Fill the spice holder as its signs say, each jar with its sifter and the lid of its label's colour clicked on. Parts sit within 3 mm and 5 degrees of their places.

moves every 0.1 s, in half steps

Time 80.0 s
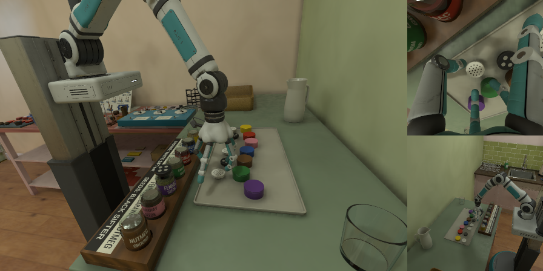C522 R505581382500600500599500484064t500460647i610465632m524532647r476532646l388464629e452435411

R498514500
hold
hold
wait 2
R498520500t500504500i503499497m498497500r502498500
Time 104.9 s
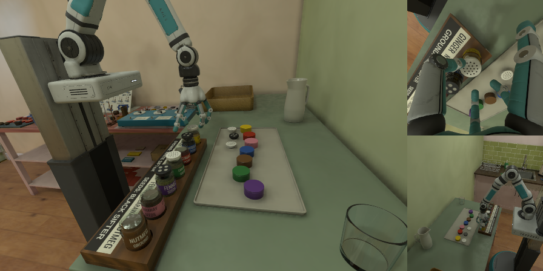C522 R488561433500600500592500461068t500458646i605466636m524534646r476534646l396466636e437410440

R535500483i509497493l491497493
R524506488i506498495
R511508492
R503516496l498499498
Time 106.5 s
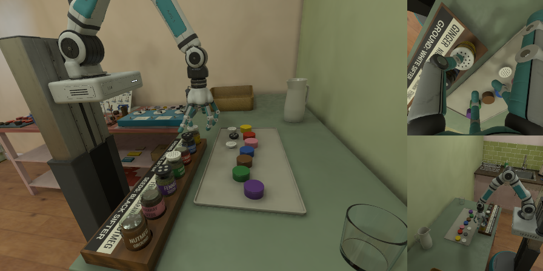C522 R493562431498600501592502461079t500449650i613463629m527536647r473537647l388464630e441413438

R500472498t500499499l498499498
R511472494t500505497
R535486485t500506497
R559504475t500504498l500500499
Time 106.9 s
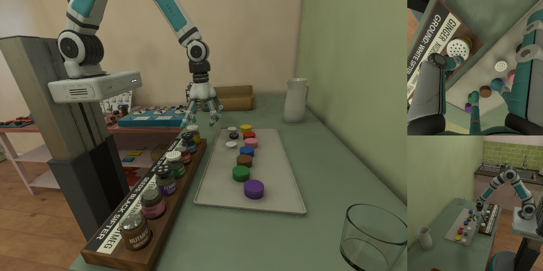C522 R498558429500600500592500461076t500453647i613463629m527537647r473537647l387463629e439412438

R574524469t500502499
R580538468
R582546468l498499498
R579548470l498499498
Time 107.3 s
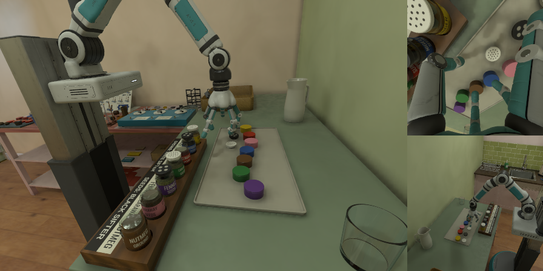C522 R516567422500600500592501461075t500454647i613463629m527537647r473537647l390464632e451423434

R579548470
R578548469l496499496
R567546472
R552540478
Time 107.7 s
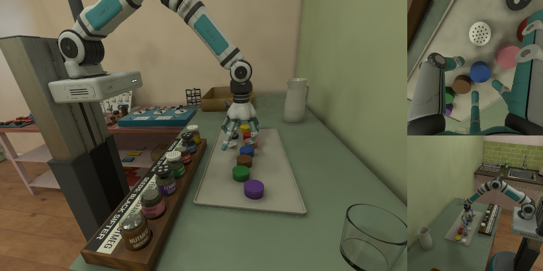C522 R532578416499600500592501460075t500454647i613463629m527537647r473537647l390464632e462440430

R532528487
R517516493
R507506497
hold
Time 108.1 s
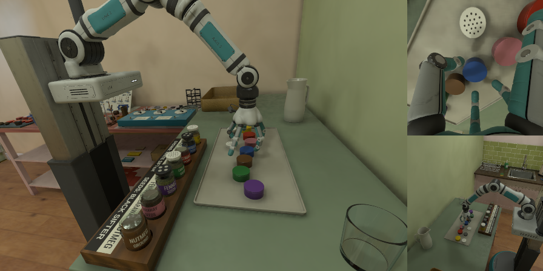C522 R536581414500600500592500461075t500454647i613463629m527537647r473537647l390464631e465446429

hold
hold
hold
R498520500t500504500m497497500r502497500l498499498
R498536500t500507500m495494500r504494500
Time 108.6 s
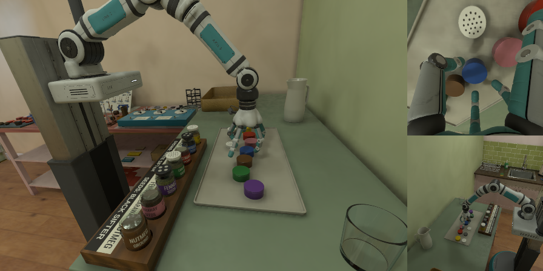C522 R536583414500600500592500461074t500455647i613463629m526536647r474537647l389464631e465447429

R498534500t500510500m494492500r506492500
R498518498t500505500m497495500r504494500
R496508499t500505500m497495500r503496500
Rt500503499m498498499r501498499
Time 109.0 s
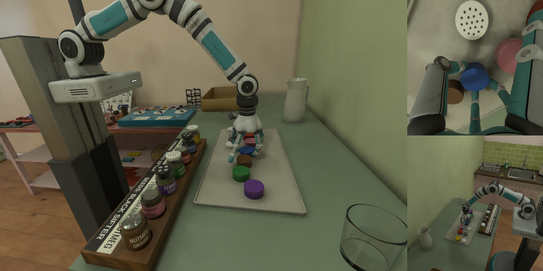C522 R536588414500600500592500461055t500465647i613463629m521528647r479529647l389464631e467451429

Rt500511496i498501502m494492497r505492497l500501500
Rt500517493i494502505m491487494r509487494l503501503
R498498498t500518492i493502506m490486493r510486493l506502505
R498496498i494502505r510487494l506502505
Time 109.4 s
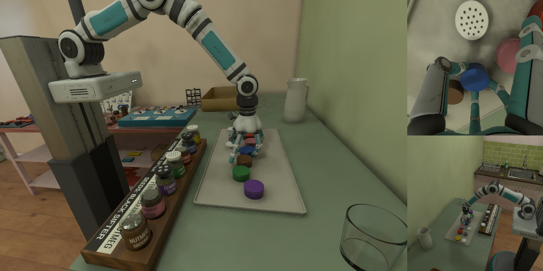C522 R536588414500600500592500461051t500467646i607465634m519527646r480527646l394466635e467451429

R496486499t500517493i494502505m491487494l506502504
R494470499i494502505l505501504
R486450500500504500500i494502504l504501503
R472438500500508500500i495502503l505501503
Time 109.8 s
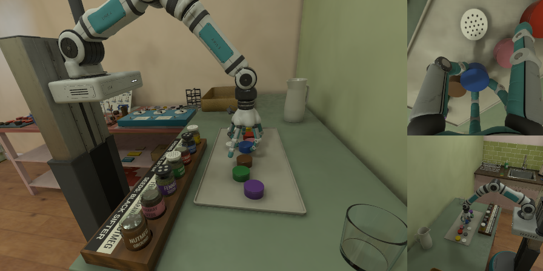C522 R534581415500600500591500459051t500467646i600467640m520527646r480528646l400467640e465446429

R454430499500512500500i497501502l502501501
R436432498500516500500i495502503
R421440498500520500500l503501501
R415450499500524502500
